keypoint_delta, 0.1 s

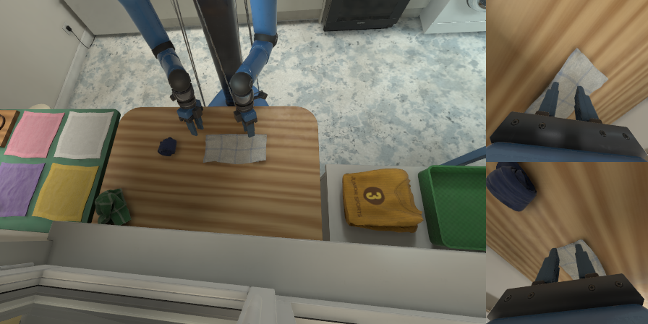R -295 810 427, 1 92 -40, 44 35 83, 33. L -73 826 415, 3 94 -34, 44 -32 -84, 33. Base. Camera 1028, -11 94 32, 99 12 0

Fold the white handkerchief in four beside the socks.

R483491491496502503509501507 L490495488510505511492501513 B500500500
